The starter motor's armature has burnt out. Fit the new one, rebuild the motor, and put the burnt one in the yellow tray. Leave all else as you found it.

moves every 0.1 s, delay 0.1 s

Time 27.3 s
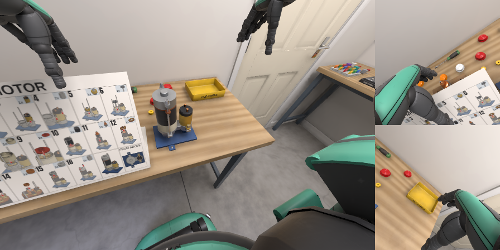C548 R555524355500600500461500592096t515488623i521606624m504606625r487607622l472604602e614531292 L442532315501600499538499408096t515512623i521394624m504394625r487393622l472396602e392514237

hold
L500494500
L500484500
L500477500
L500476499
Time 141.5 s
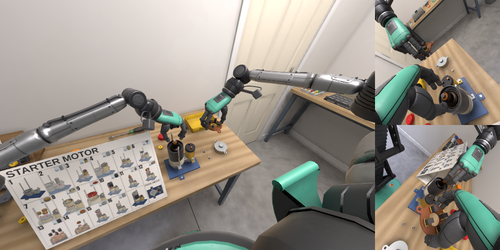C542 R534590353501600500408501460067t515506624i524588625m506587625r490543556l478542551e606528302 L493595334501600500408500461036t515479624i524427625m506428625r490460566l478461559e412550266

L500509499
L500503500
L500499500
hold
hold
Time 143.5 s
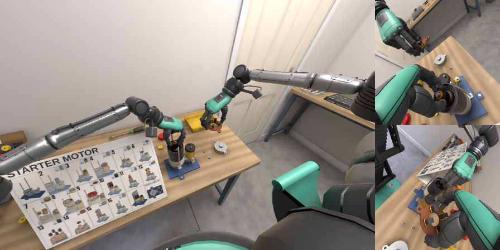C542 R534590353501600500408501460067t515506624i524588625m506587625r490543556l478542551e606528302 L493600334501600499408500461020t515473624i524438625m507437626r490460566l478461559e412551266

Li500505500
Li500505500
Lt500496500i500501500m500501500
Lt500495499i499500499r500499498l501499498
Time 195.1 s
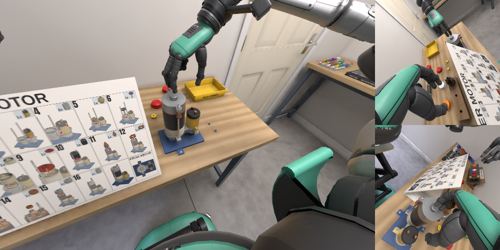C548 R511544330499600499414499449055t515512625i524583626m506580626r490540566l478539559e600511302 L414520307500600500416500446041t515481624i524425626m506425626r490460566l479461559e387520229

R543509525500488499500t500509500i500489500m500488500
R540519523500488499500t500510500i500487500m500494500
R533532518500488499500t500509499i500492499m500496499e502508501
R524543513500488499500t500504499i500495499
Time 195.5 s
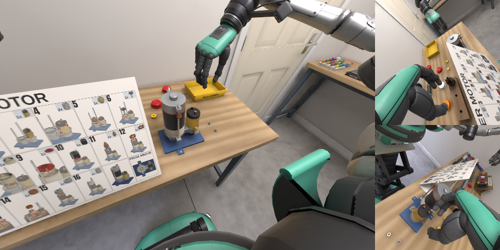C548 R528550341499600499424498435029t515524625i524569626m506567626r490540566l478539559e602516302 L414520307500600500416500446041t515481624i524425626m506425626r490460566l479461559e387520229

R514549508501488499500t500500499i500497499
R508551504501488499500t500504499i499495499m500497499r500500499
R504550502501489499500t500499500i499500500m500501500r499500500
R503548501500490500500t500504500i499499500m500498500r500500499e493509507
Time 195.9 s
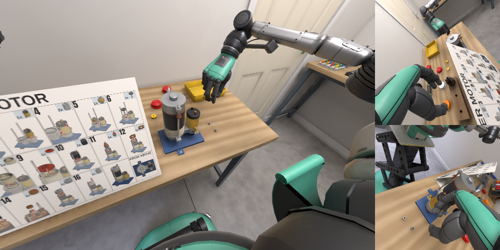C548 R534571344500600500437500422021t516528623i523564625m506564624r490540566l478539559e600522304 L414520307500600500416500446041t515481624i524425626m506425626r490460566l479461559e387520229

R502543500500491500500t499499501i500502501m500501501r500500501e492507507
R502538500500493500500t500502500i500499500m500499500r501500500e493508506
R501533500t500499500i501501500m500501500e495508504
R500526500501499500500
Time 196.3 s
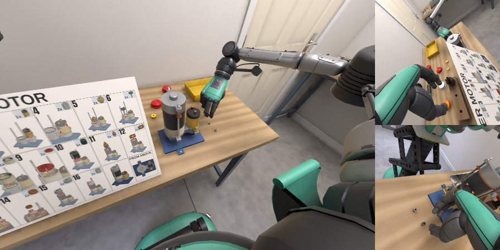C548 R535588344500600499446499416021t515529624i523565625m506565625r490540566l478539559e597525307 L414520307500600500416500446041t515481624i524425626m506425626r490460566l479461559e387520229

R500515500r499500500
hold
R500499500
hold
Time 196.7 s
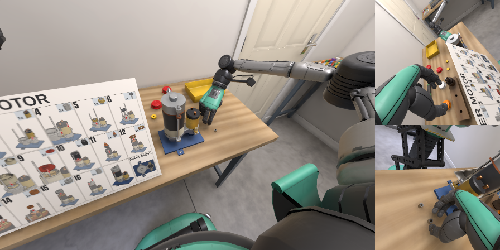C548 R534595345500600500447500415023t515528624i524566625m506565625r490540566l478539559e597527308 L414521307500600500416500446041t515481624i524425626m506425626r490460566l479461559e387520229

hold
hold
R500504500
R499509500
R499511500
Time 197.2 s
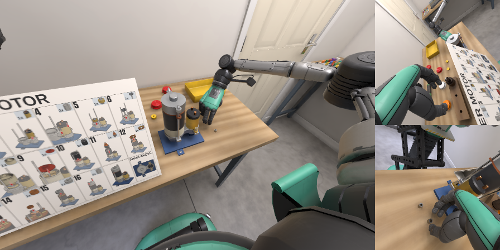C548 R534596345500600500447500415023t515528624i524566625m506565625r490540566l478539559e596527308 L414520307500600500416500446041t515481624i524425626m506425626r490460566l479461559e387520229

R500509500
R500508500
R500506500
R500503499
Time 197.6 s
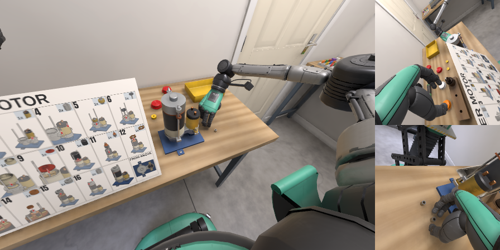C548 R534600345500600500447500415023t515528624i524566625m506565625r490540566l478539559e596529308 L414520307500600500416500446041t515481624i524425626m506425626r490460566l479461559e387520229

hold
hold
Rt500506499i499497499m500497499r500500499
R500501500t501512497i499495498m500494498r500500497l501500497
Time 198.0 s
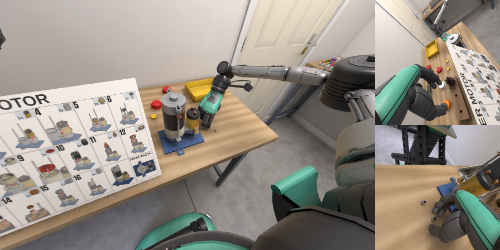C548 R534600345500600500447500415022t515528624i524565625m506565625r490540566l478539559e596529308 L414520307500600500416500446041t515481624i524425626m506425626r490460566l479461559e387520229

R500501500500499500500t501512497i499494499
Rr500500497
Rm500498500r500500497l501501498
R501500501500501500500t500501500l501501498
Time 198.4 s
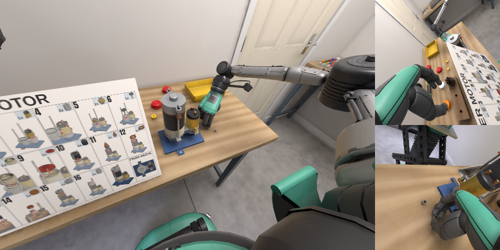C548 R534600345500600500447500415006t516539621i523560624m506559623r490540562l479540556e596529308 L414520307500600500416500446041t515481624i524425626m506425626r490460566l479461559e387520229

Ri500497499r500500497l500500498
Rt500502500m500499500r500501497l500500498
Rm500499500l500500498
Rt501503500r500501498l500501498
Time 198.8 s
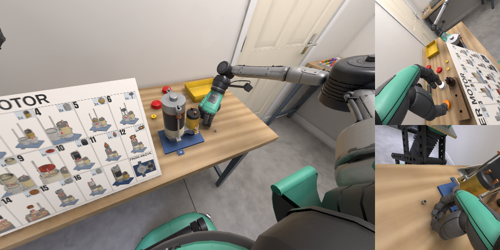C548 R534600345500600500447500415005t516539622i523559624m506558623r490541559l479540553e596529308 L414520307500600500416500446041t515481624i524425626m506425626r490460566l479461559e387520229

Rt501502500i500498500r500501498l500501498
Rt500498501i500499501m500501501
Rt500498501r500502500l501500500
Rt501500500i500499500
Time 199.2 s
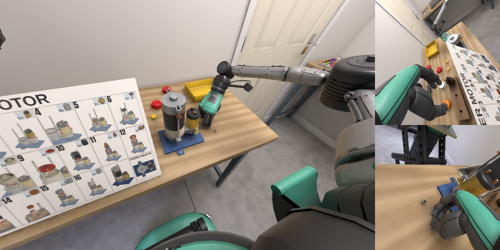C548 R534600345500600500447500415006t516538623i523559625m506558624r490542557l478541551e596529308 L414520307500600500416500446041t515481624i524425626m506425626r490460566l479461559e387520229

Rt500503499i500497499m500498499r500501500
R500501500t500504499m500497499l500501500
Rt500504499r499500499
Rt500504499l500501499
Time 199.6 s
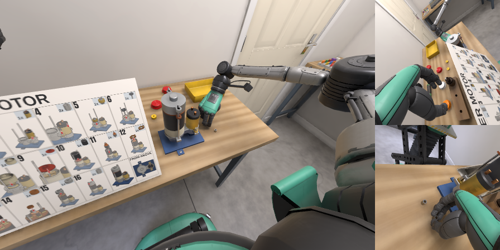C548 R534600345500600500447500415003t516539622i524557624m506557624r490543557l478542552e596529308 L414520307500600500416500446041t515481624i524425626m506425626r490460566l479461559e387520229

Rt500505499i499497500m500498500
Ri499497499r500501499
Ri499496499m500497499
R500500500t501506498m500496499
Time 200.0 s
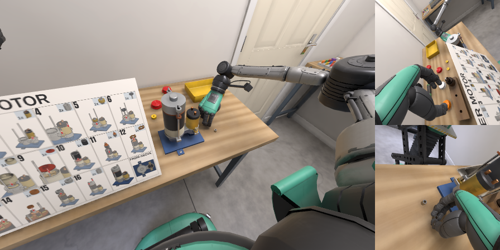C548 R534600345500600500447500415002t516540623i523557624m506557624r490543556l478542551e596529308 L414520307500600500416500446041t515481624i524425626m506425626r490460566l479461559e387520230

R500495500
R500487500500499500500i499496499
R500475500500497500500
R499464500500493500500i499495499e498486500
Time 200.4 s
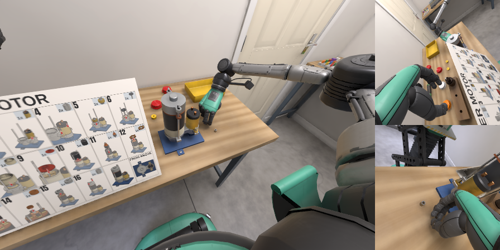C548 R534597345500600500447500415001t516540623i523557625m506556624r490543556l478542551e596528308 L414520307500600500416500446041t515481624i524425626m506425626r490460566l479461559e387520229

R498454499500486500500t500507498
R496448499500480500500
R496445499500477500500
R495444499499476500500e481480508
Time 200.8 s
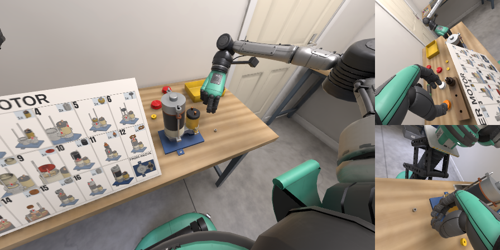C548 R533574345500600500472500404001t516540623i523556625m506556624r490543556l478542551e593521309 L414520307500600500416500446041t515481624i524425626m506425626r490460566l479461559e387520229

R493444499499476500500e476476507
R490445498500476500500e472465504
R481450495500475499500e463450497
R471454492500475499500e450435488
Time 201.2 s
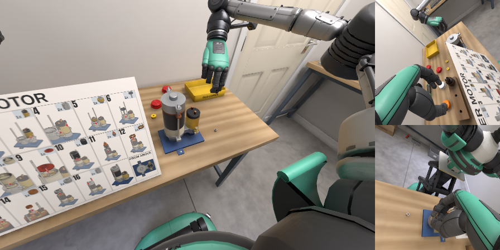C548 R529551343499600500508500400001t516540623i523556625m506556624r490543556l478542551e581505310 L414520307500600500416500446041t515481624i524425626m506425626r490460566l479461559e387520229

R461467488500477499500e442443485
R453479486500477500500e439460485
R448491485500476500500e439476487
R447497486500476500500e441485486
